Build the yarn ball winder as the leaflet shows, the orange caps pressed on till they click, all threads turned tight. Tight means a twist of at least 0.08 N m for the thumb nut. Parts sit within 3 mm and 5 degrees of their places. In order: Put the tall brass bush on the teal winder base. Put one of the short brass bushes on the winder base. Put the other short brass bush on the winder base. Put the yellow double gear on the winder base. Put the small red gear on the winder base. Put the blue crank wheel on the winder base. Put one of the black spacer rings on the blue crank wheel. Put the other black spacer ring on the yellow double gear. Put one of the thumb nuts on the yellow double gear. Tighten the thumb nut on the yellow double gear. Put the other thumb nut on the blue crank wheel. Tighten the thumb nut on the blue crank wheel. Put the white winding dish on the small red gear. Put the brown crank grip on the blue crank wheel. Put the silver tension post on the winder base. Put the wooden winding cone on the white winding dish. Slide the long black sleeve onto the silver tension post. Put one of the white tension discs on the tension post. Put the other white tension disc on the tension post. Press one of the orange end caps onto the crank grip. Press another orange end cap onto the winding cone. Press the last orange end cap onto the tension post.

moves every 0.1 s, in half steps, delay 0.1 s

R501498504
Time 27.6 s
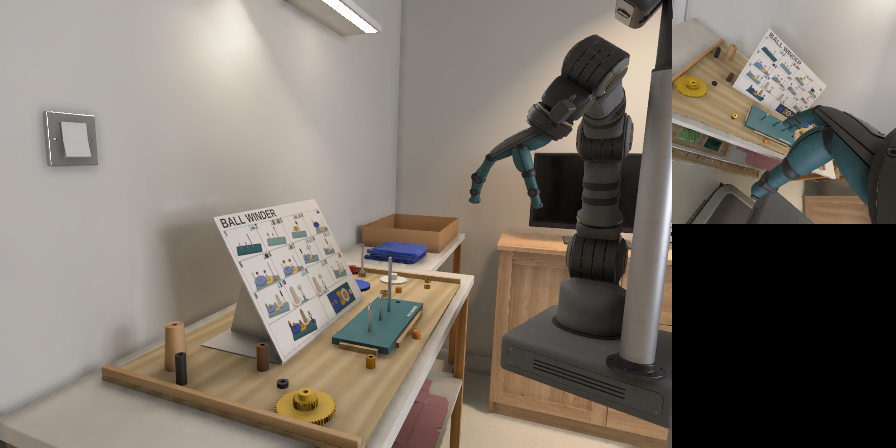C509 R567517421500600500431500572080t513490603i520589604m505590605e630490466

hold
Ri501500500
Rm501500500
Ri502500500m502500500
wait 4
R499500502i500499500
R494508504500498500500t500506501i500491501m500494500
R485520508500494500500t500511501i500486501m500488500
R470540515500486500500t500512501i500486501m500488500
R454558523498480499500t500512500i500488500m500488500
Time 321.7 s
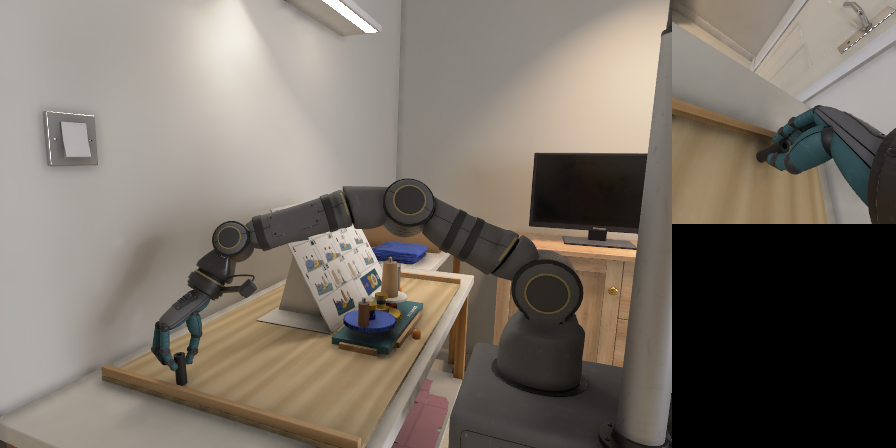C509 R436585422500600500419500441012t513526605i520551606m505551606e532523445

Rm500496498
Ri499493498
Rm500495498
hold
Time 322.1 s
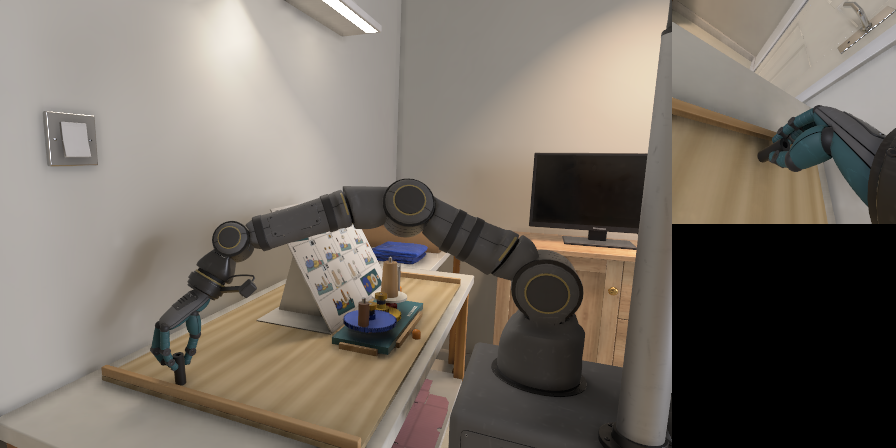C509 R436585422500600500419500441010t512529605i521551606m505552605e532523445

hold
R501486503
R504472506
R523456520500502500500
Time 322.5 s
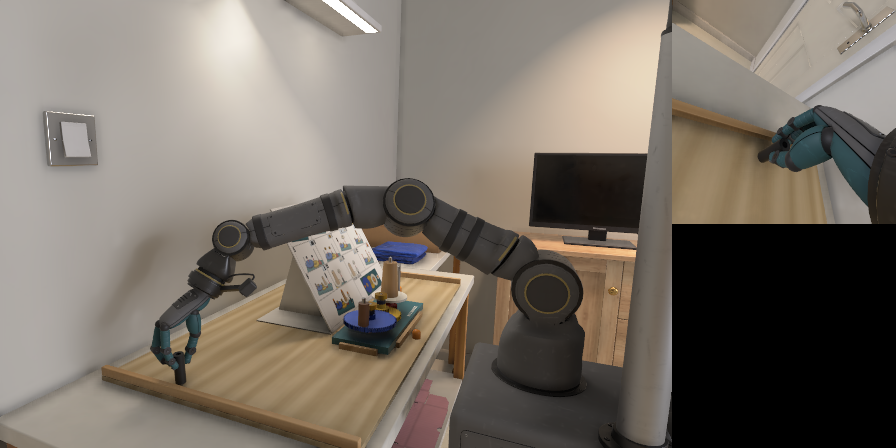C509 R436584423500600500419500441010t512529605i521550606m505552605e533523444

R545450541500506500500
R571448564500508500500
R590450579500510500500t503513496i498492497m500494497
R600452586498510499500t503514495
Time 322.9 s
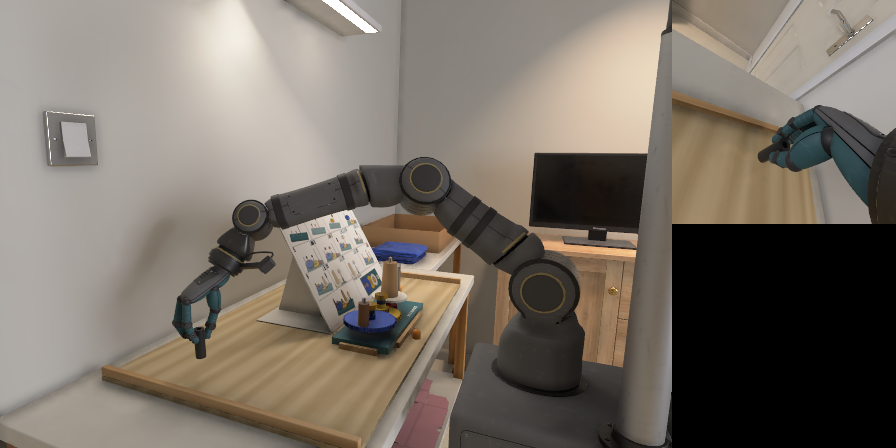C509 R445576431499600500417500444010t512529605i521550606m505552605e540514448

R603454589499510497500
R601454589501510498500t504514495
R601454589501510498500
R601454589499510497500
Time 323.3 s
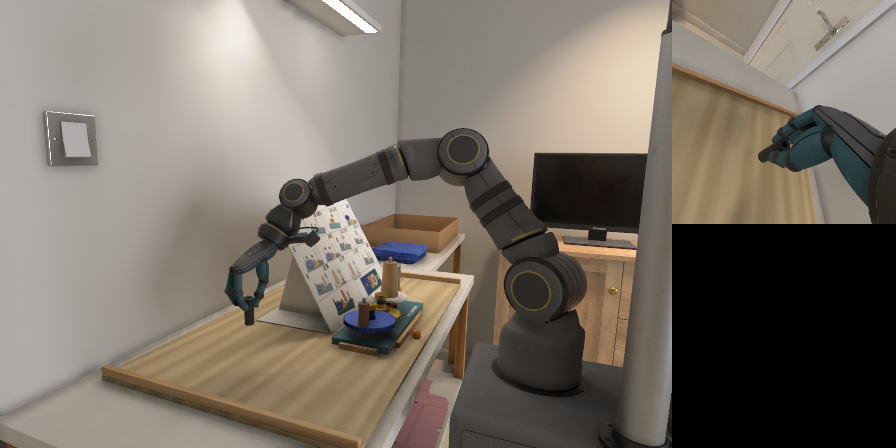C509 R464567447499600500413499450009t512529604i521550606m505551605e558501453

R601454589499510497500
R601454589499510497500
R601454589501510498500
R601456589501510498500
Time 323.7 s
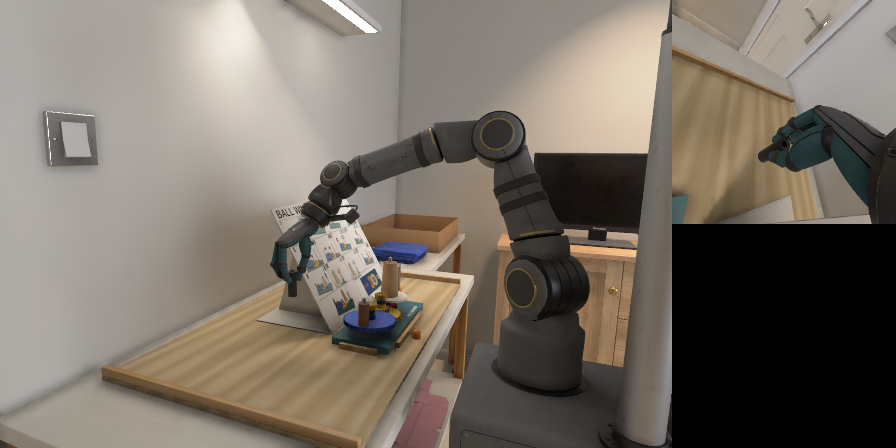C509 R482559463500600500410500456009t513529604i521551606m505551605e573493449

R601458589501510498500
R600462591498510499500
R602466593498510499500
R602470593500508500500
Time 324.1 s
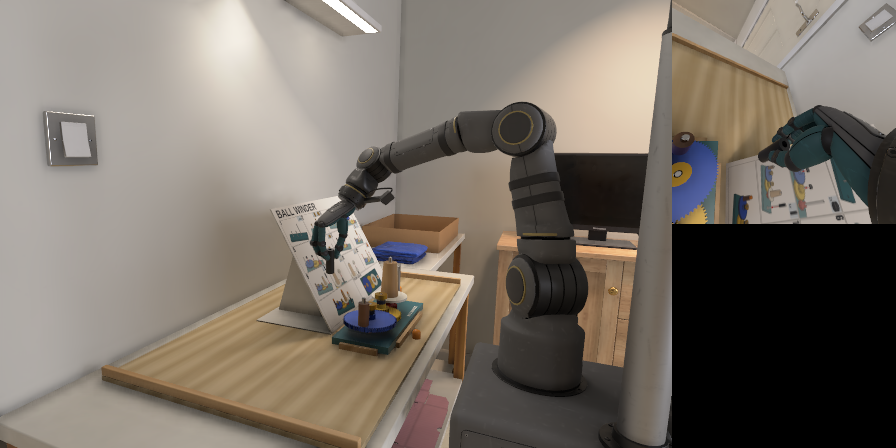C509 R501551480499600500407499463009t513529604i521551606m505551605e581489442

R604476594501508498500
R603482596501508498500
R604488598499508497500
R602490598498508499500
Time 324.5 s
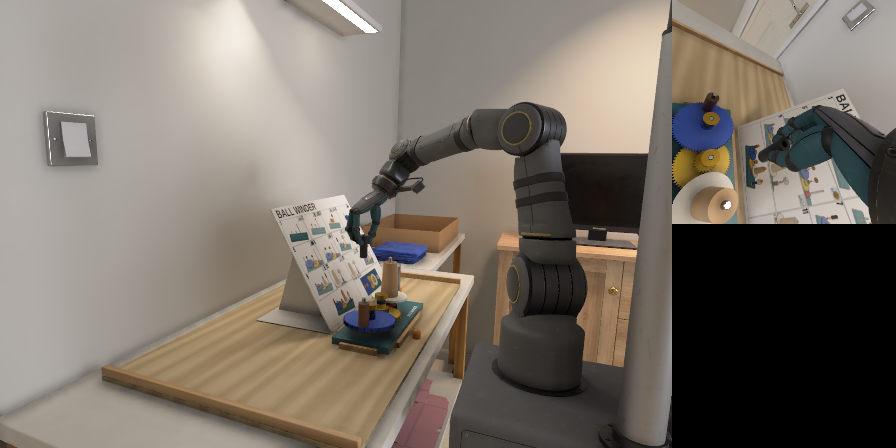C509 R520547497499600500405500468009t513529604i521551606m505551605e584489442

R599494594500508500500e528514549
R587508580501506498500
R569524563501504498500
R540534539
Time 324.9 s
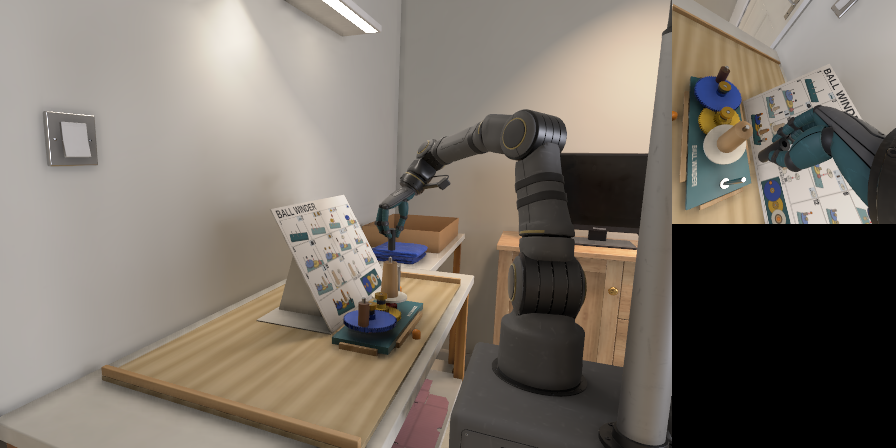C509 R537547513500600500404500472009t513529604i521551606m505551605e589491450

R517532518
R503522503
hold
hold
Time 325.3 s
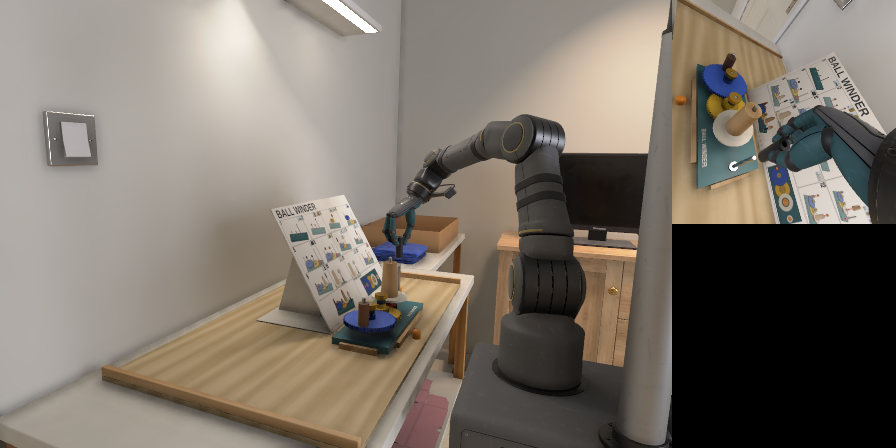C509 R541552517500600500404500472009t513529604i521551606m505551605e590493454

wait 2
Rt502513496i498490497
R498500499
R496500499
hold
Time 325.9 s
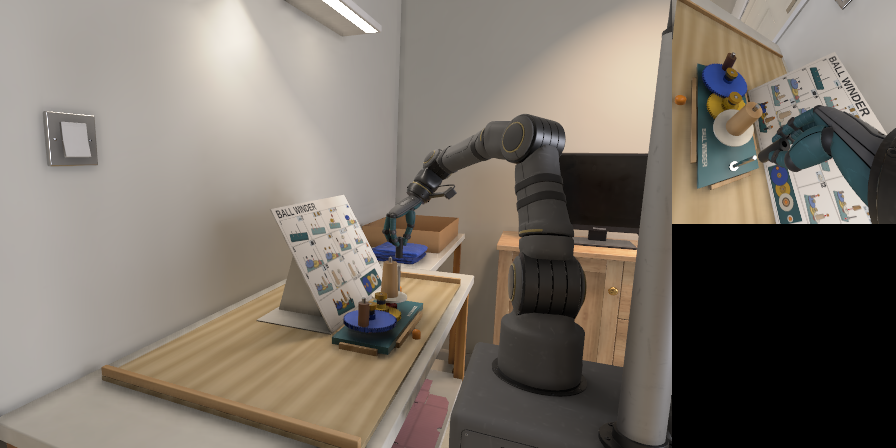C509 R541552517500600500404500472009t513529605i521550606m505551605e590493454

hold
hold
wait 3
R502504501489500501500
R505506504480500502500
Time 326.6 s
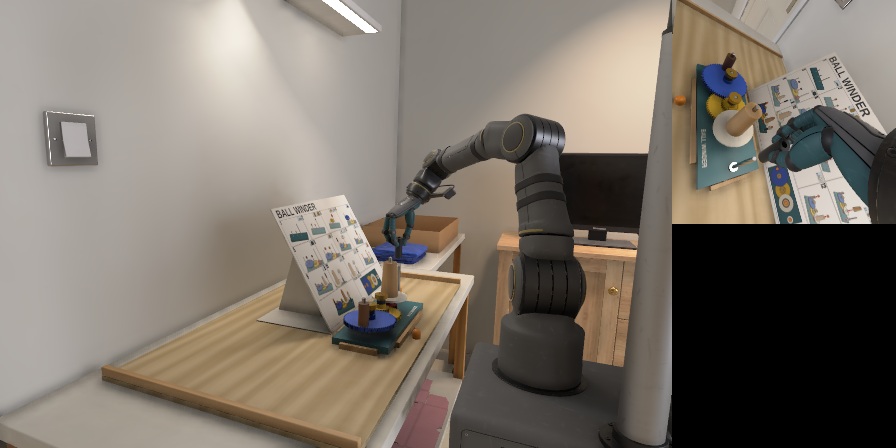C509 R541552517500600500404500472009t512528605i521550606m505551604e590493454

hold
R501504503491502501500
hold
hold
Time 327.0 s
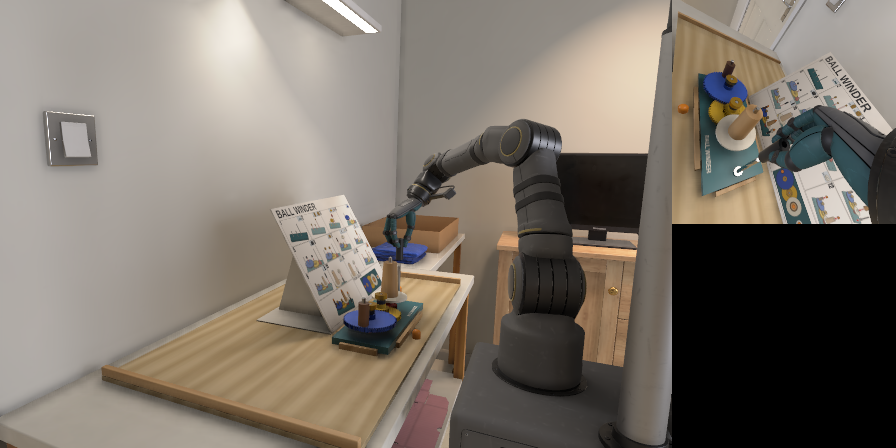C509 R541553517499600491404497473009t512528605i521550606m505551604e591495458

hold
hold
Rt503514495m500496498
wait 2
R500504500
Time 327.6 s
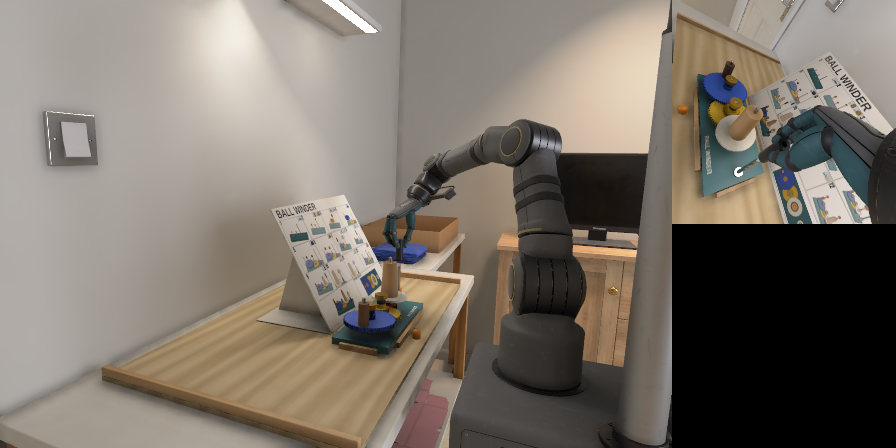C509 R541553517499600490404496473009t512529604i521550606m505552604e591495458

R502508501
R501514503
R499516502
R499514502
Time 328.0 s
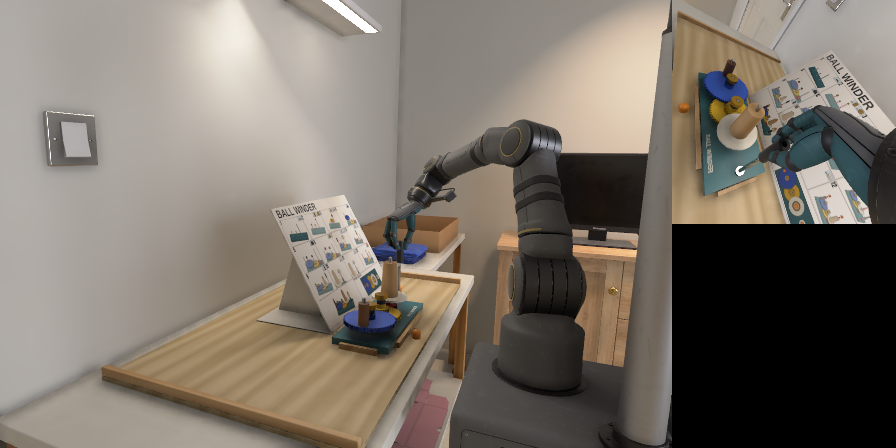C509 R542555517499600490404496473009t512529604i521550606m505552604e591495459

R498510499
R498508499
hold
R497504501
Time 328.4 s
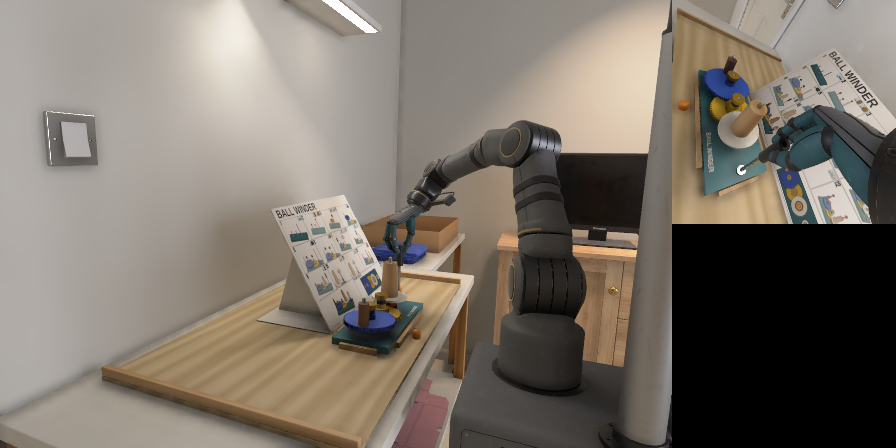C509 R542557517499600490404496473009t512529604i521550606m505552604e591496459

R497502501
R497504501
R497504501
R500506500t504513496i497490496m499496499
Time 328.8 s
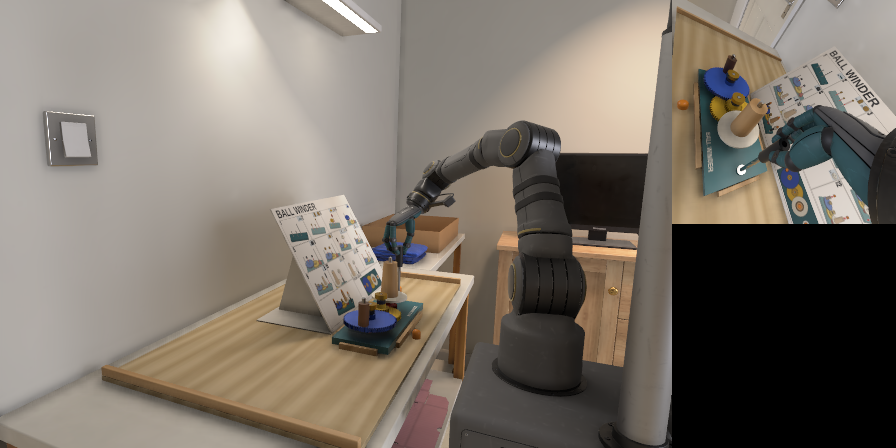C509 R541558517499600490404496473009t512529604i521550606m505552604e591496459

R500506500
hold
hold
hold
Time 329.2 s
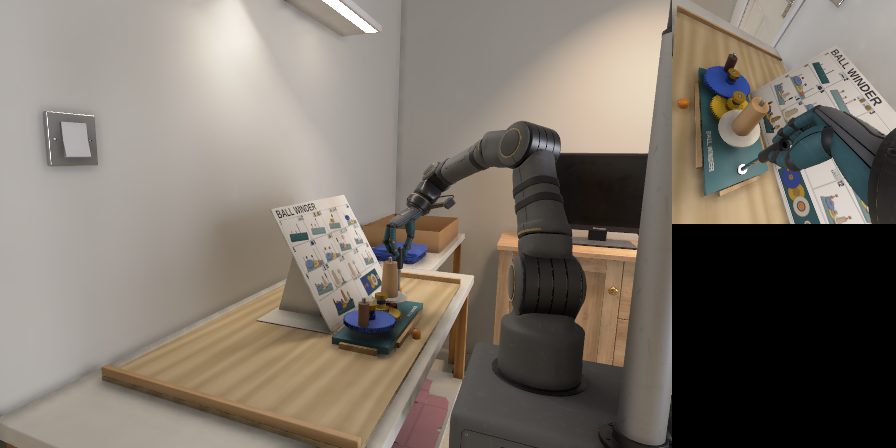C509 R541559517499600490404496473009t513528605i520550606m504551605e591496460

R500508500
R500520500
R500534500
R498544499
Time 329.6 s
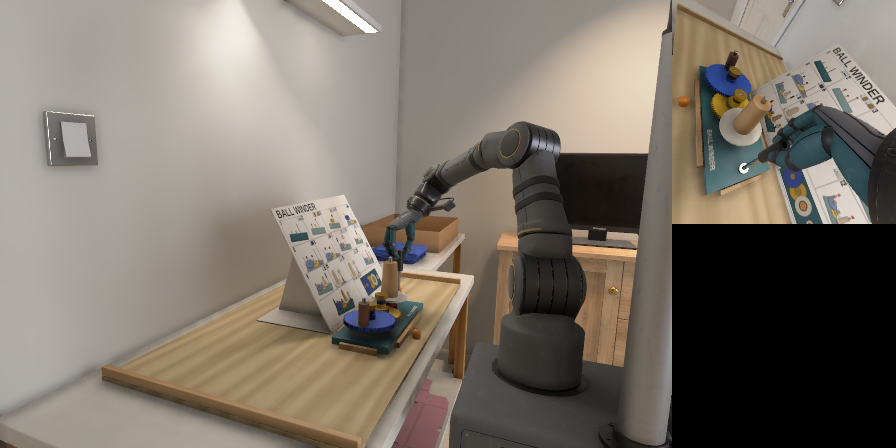C509 R541561517499600491404496473009t513528605i520550606m504551605e591496460

R497554501
R497560501
R500560500
R500556500
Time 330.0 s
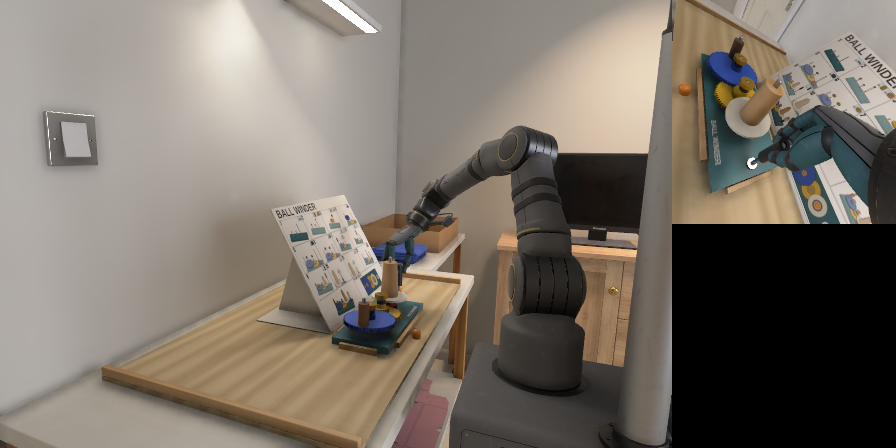C509 R541572517499600490404496473009t513528605i520550606m504551605e592498463

R500544500t502514495m501497499
R498528499
R498514499
hold
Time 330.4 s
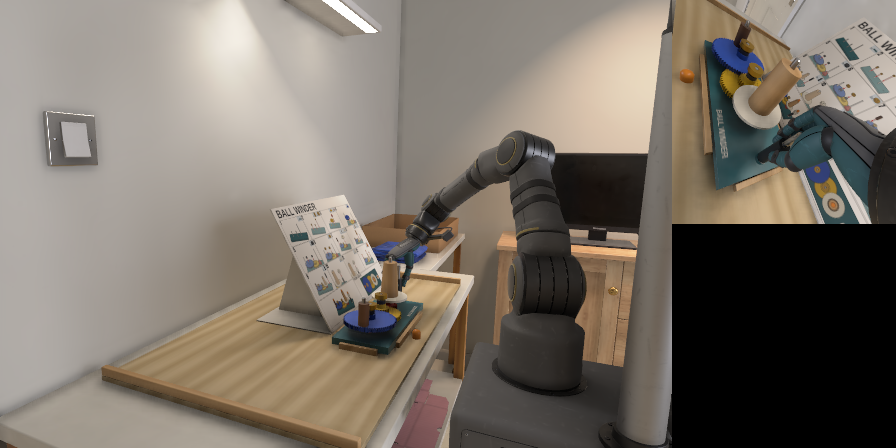C509 R541579517499600490404496473010t513528605i520550606m505551605e592500466

hold
hold
Rt501507498i499495498m500498499
Rt500500501i500499500m500499500
Rt500499500i500501500m500501500
